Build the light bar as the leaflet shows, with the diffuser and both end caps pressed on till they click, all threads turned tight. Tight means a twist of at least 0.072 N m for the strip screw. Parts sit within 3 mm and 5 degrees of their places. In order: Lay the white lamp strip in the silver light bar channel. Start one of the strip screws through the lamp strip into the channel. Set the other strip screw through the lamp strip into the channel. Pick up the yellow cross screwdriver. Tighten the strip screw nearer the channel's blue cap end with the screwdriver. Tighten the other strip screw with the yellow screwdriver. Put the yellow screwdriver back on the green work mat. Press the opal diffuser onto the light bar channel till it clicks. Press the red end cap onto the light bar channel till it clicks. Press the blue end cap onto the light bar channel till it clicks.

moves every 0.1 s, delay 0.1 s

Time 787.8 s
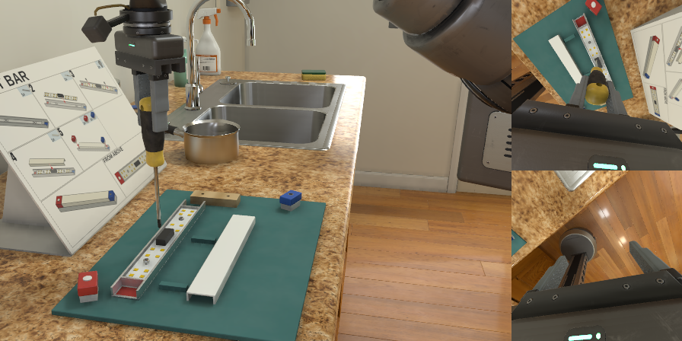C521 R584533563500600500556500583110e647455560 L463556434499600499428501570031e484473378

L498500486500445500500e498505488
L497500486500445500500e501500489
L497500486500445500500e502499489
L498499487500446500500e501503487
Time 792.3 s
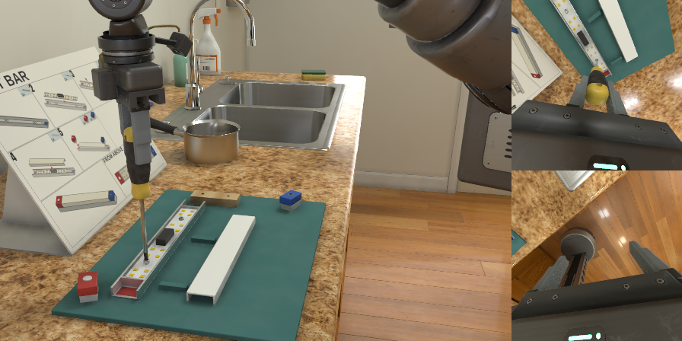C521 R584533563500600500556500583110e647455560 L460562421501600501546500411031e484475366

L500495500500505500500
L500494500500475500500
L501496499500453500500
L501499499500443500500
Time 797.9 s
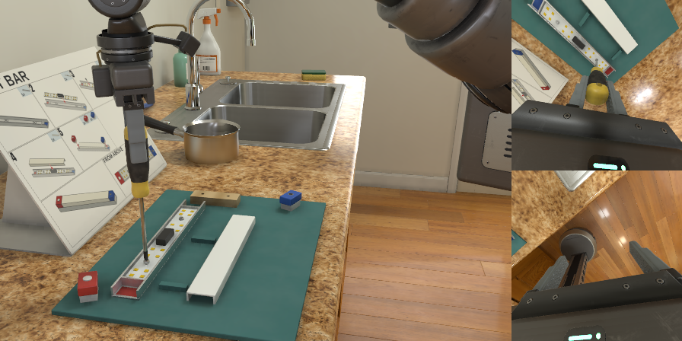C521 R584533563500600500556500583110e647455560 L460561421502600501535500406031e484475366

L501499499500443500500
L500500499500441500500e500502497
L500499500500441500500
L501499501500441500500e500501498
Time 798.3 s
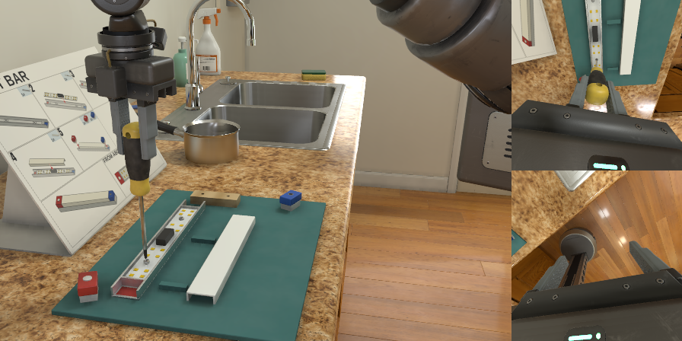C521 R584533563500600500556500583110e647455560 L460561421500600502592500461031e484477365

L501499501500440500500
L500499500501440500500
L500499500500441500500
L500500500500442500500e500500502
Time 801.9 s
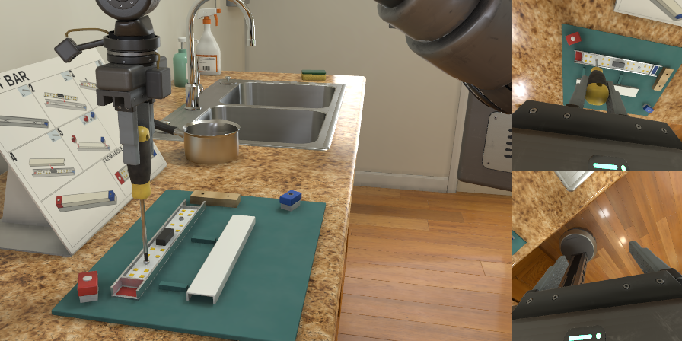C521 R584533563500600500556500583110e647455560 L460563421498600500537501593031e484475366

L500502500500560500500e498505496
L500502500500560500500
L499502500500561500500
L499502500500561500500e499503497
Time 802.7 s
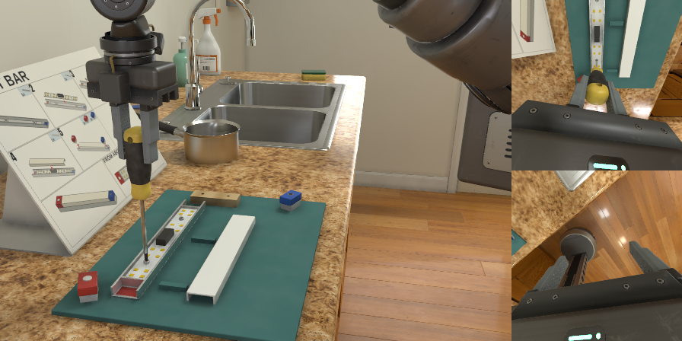C521 R584533563500600500556500583110e647455560 L460563421500600502586500449031e484476365

L500502500500561500500
L499500500500546500500
L500496500
L500494500500490500500
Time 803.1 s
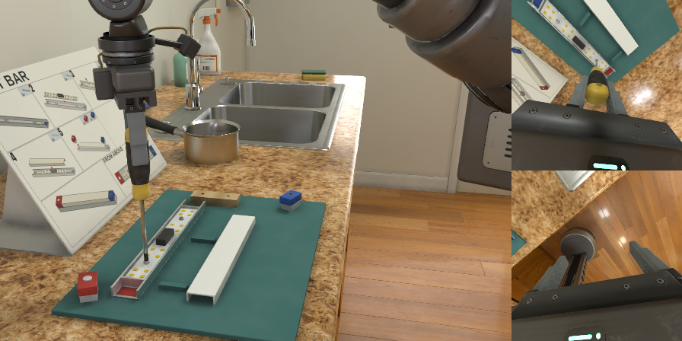C521 R584533563500600500556500583110e647455560 L460563421501600501530500405031e484476366

L500495500500463500500
L501498499501447500500
L501499499501441500500e500503496
L500499500500441499500
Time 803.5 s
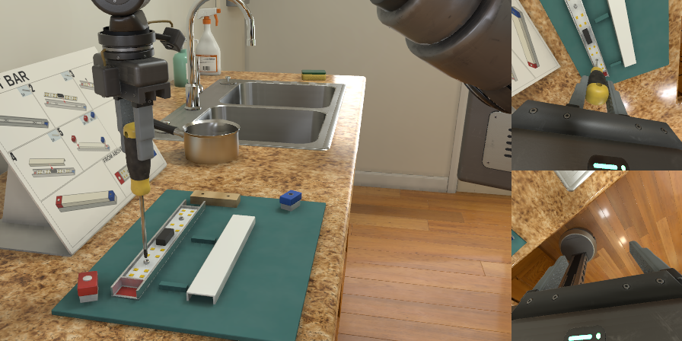C521 R584533563500600500556500583110e647455560 L460561421501600502575501434031e484477365

L500499500500441499500e500501500
L501500500500441500500
L501499501500441500500
L500499500500441500500
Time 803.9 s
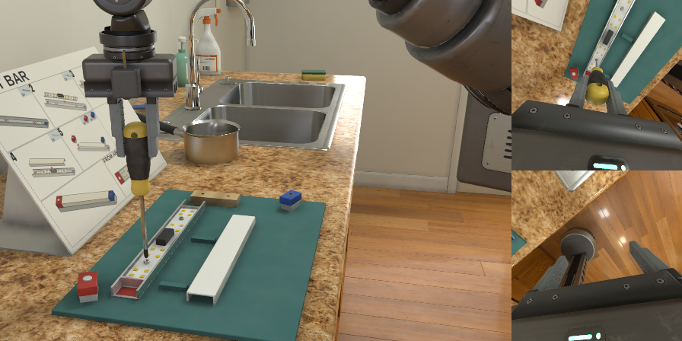C521 R584533563500600500556500583110e647455560 L460561421500600502599500513031e483478364

L500499500500440500500e498502501
L500500500500440500500e502493503
L500499501500441500500
L501499501500441500500e500500503
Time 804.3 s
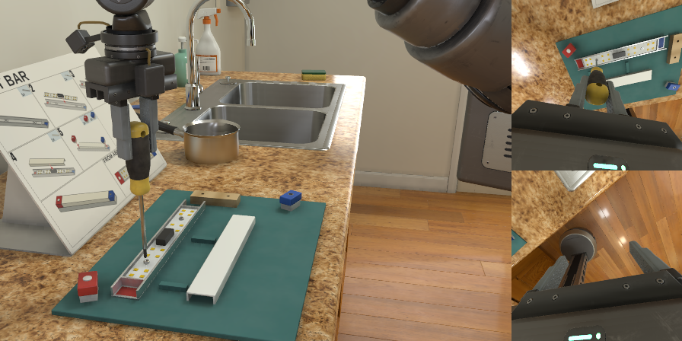C521 R584533563500600500556500583110e647455560 L460561421498600501555500584031e483478364

L501499500500440500500e500499503
L500499500500441500500e502494504
L499499500500441500500
L500500500500441500500e499502503
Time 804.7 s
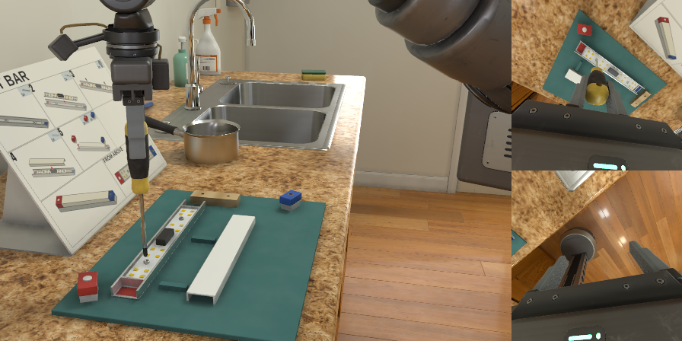C521 R584533563500600500556500583110e647455560 L460561421498600499473500596031e483477366

L500500500500440500500e501498503
L500499500500440500500e502495503
L500499500500441500500
L500499500500441499500e498504499
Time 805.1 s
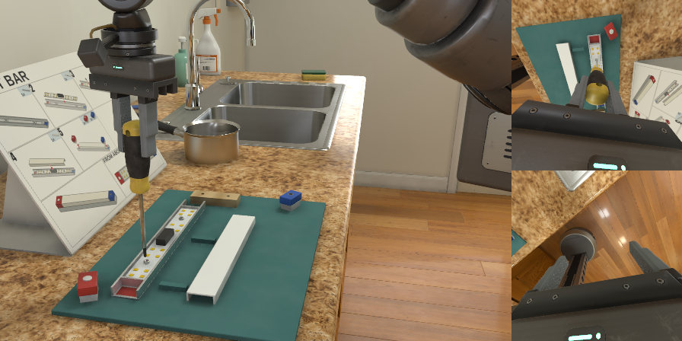C521 R584533563500600500556500583110e647455560 L460560421499600498409500542031e483477367

L500500499501441499500e501498500
L500499499500453500500
L500499500500477500500
L500499501500494500500
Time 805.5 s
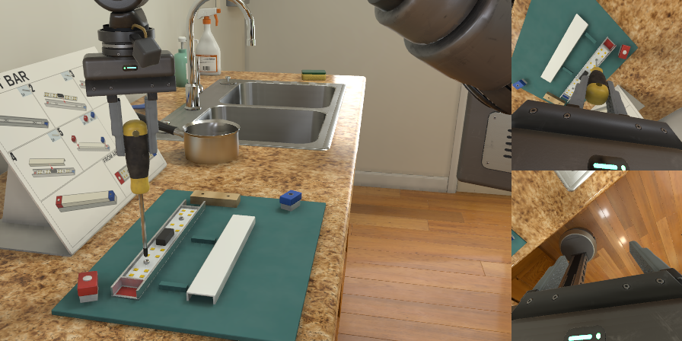C521 R584533563500600500556500583110e647455560 L460560421501600498404501471031e483477367

hold
hold
L500506499500499500500
L500510499500502500500
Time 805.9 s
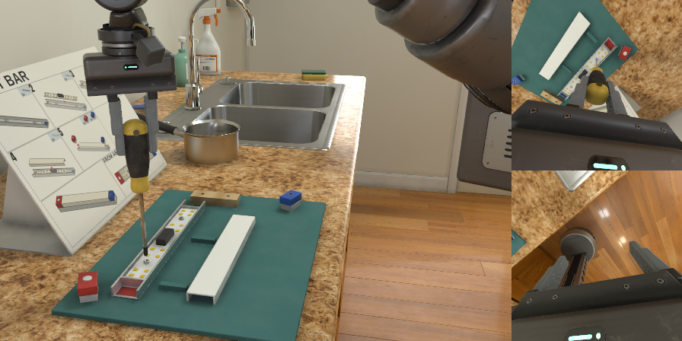C521 R584533563500600500556500583110e647455560 L460560421501600498405501469031e483477367

L500508500500523500500e500499501
L500503500500546500500e503493502
L501502500500558501500
L501502500500560500500
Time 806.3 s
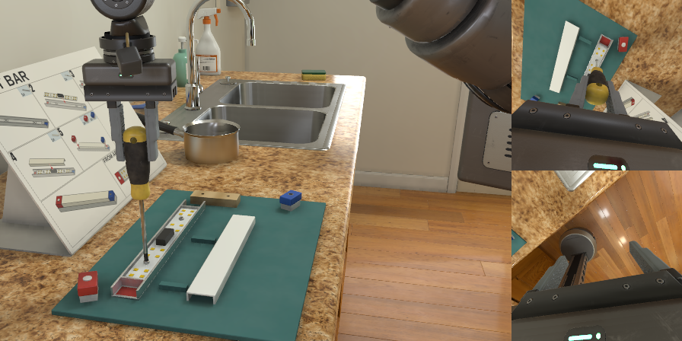C521 R584533563500600500556500583110e647455560 L460563421500600498401501511031e483477368

L500502500500560500500e504493501
L500502500500560500500e502498499
L500502500500561500500
L500502500500561500500
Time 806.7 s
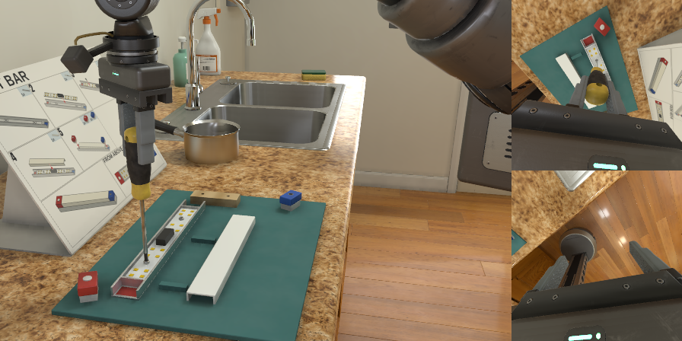C521 R584533563500600500556500583110e647455560 L460563421498600499444500583031e484475368

L500502499500561500500e499503495
L500502499500561500500e497507494
L499502499500560500500
L499502499500561500500
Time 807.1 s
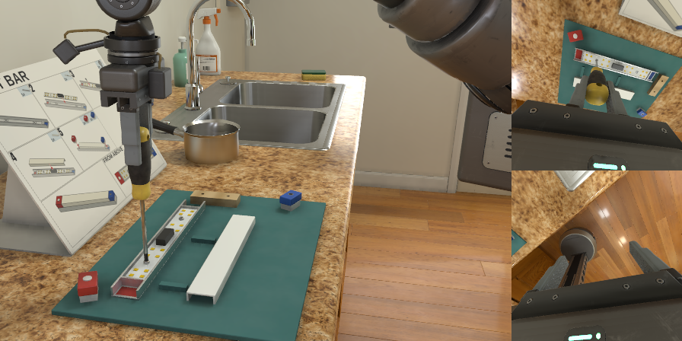C521 R584533563500600500556500583110e647455560 L460563421498600500526501596031e484476366

L500502499500561500500
L500502500500560501500e499504496
L500502500500560500500
L499502500500560500500
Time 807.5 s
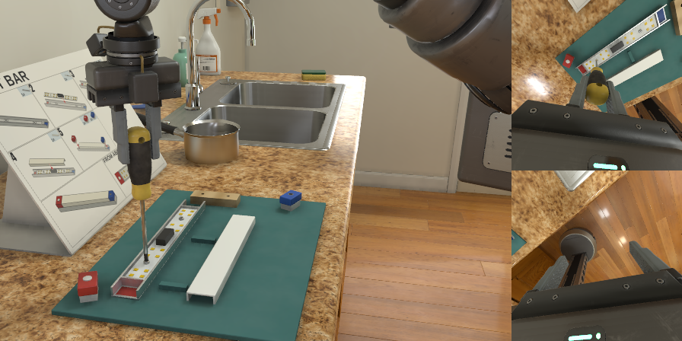C521 R584533563500600500556500583110e647455560 L461563421498600501591501542031e484476365

L499502499500560500500e498503498
L499502500500562500500
L499502500500561500500
L499502500500561500500
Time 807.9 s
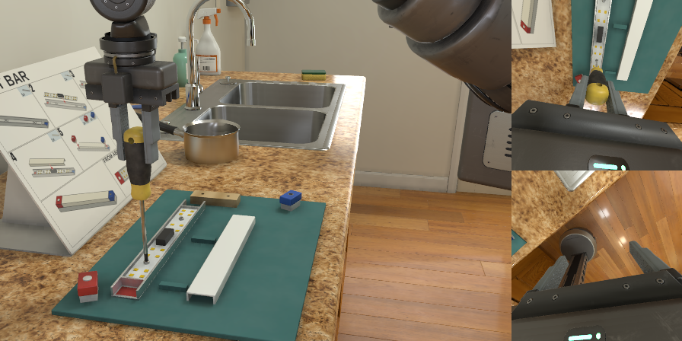C521 R584533563500600500556500583110e647455560 L460563421500600502591500458031e484477365

L500502500500560500500e499502501
L500501500500556500500
L499498500500534500500
L500494500500507500500
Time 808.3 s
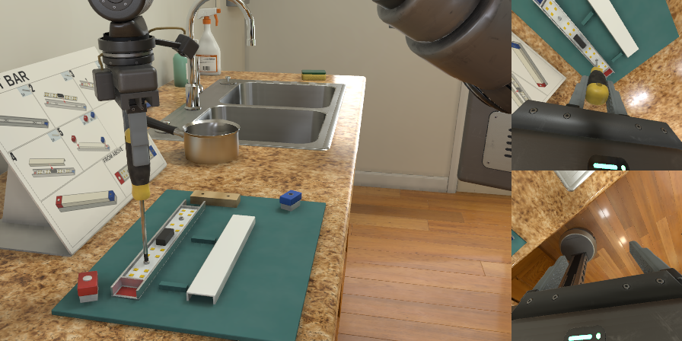C521 R584533563500600500556500583110e647455560 L460563421501600501533500406031e484476366

L500494500501478500500
L501496499501457500500
L501499499500448500500
L500500500500447500500e500501499
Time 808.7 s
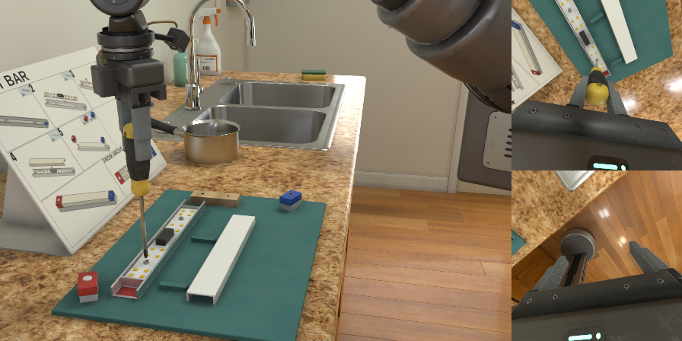C521 R584533563500600500556500583110e647455560 L460561421501600502565501424031e484477365

L500500500500445499500
L500498500500446500500
L501498500500445500500e499503499
L501499500500446500500
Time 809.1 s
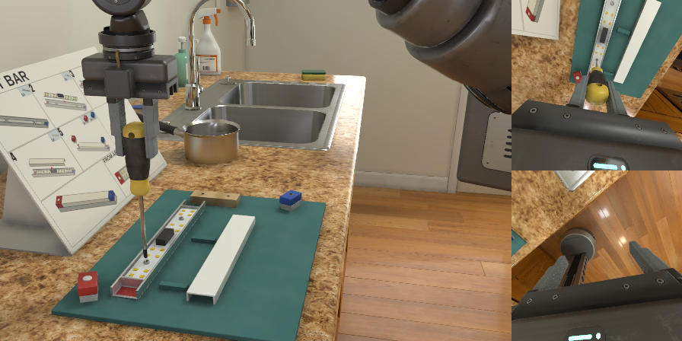C521 R584533563500600500556500583110e647455560 L460561421499600502600501493031e483478364

L500500500500446500500
L500500500500446500500e498503501
L500499501500446500500e502494503
L500498501500446500500
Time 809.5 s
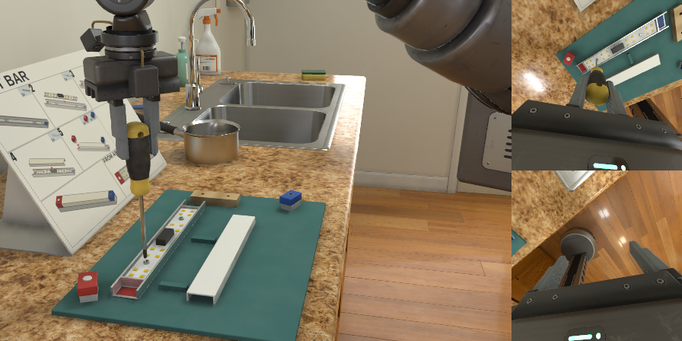C521 R584533563500600500556500583110e647455560 L460561421498600501576500565031e483480364

L501498500500446500500e500498502
L501499500500446500500
L500500500500445500500e502495504
L499500500500449500500
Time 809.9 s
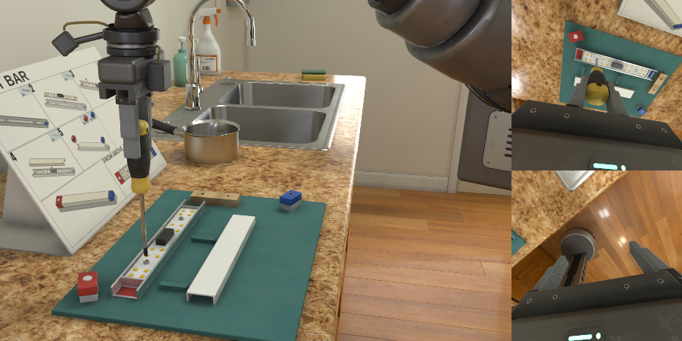C521 R584533563500600500556500583110e647455560 L460561421498600499508501600031e483478365

L500499500500468500500e502496502
L501499500500487500500
hold
hold
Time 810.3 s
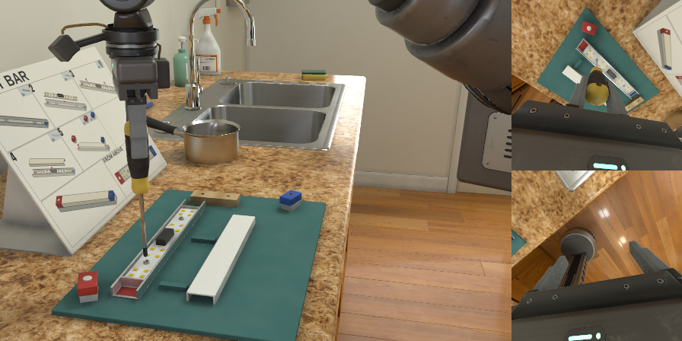C521 R584533563500600500556500583110e647455560 L460560421498600499469501595031e483477366

hold
L500506500500499500500
L500510500500501500500
L501508500500519500500
L500503500500540500500
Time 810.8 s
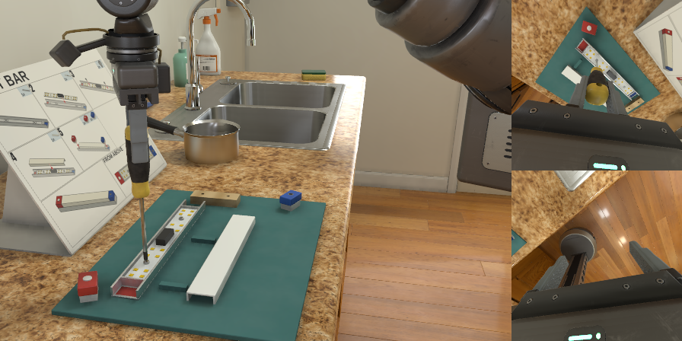C521 R584533563500600500556500583110e647455560 L460563421498600499469501595031e483478366

L500502499500552500500e503495497
L500502499500555500500
L500502499500555500500
L500502500500555500500
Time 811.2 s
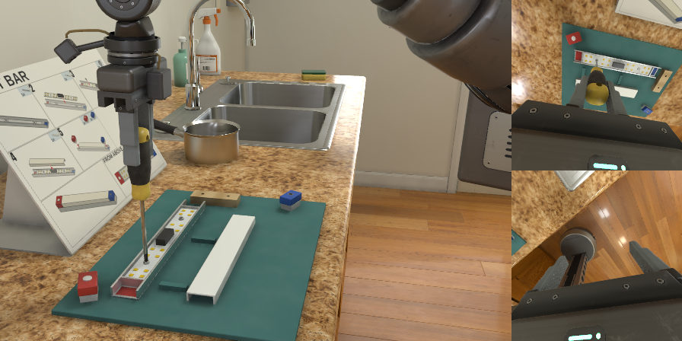C521 R584533563500600500556500583110e647455560 L460563421498600500533501594031e484477366

L500502500500555500500
L500502500500555500500e499503497
L500502500500555500500
L499502499500555500500
